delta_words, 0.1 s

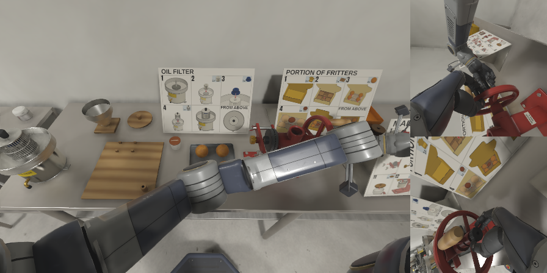R 427 488 388, -99 12 10, 15 80 59, 34, tips 14 21 124, 23 71 125, 6 70 125, -10 43 56, -22 42 51. L 390 422 329, 1 74 68, -100 0 1, 12, tips 14 -34 123, 23 -60 125, 7 -61 125, -10 -43 56, -22 -42 51. Base. Head 0 50. Camera 1477, 0 77 64, 100 0 0

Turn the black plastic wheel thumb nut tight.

R right 1 down 1 near 1 tipaway 26 close 2t501502500i500498500m501498500r500499505l501498504 L right 1 up 1 near 2 tipaway 0 close 12t503470487i498517493m499515492r500500500l501501501 B500500500
